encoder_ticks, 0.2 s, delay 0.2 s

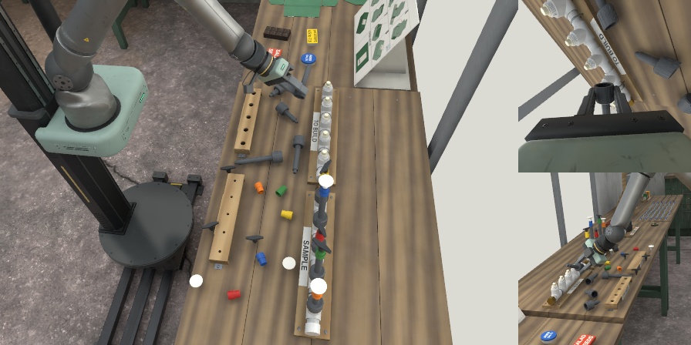R joints -7 36 14 115 47 -27 81, 643 142 129, 75 -1 -66, -58 48 -66, 32. Torso joints 536. Camera 700 -746 959, -13 57 -81, 99 15 -5
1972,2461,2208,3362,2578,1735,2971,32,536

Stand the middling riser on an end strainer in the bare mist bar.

2041,2510,2316,3339,2462,1624,3191,22,536
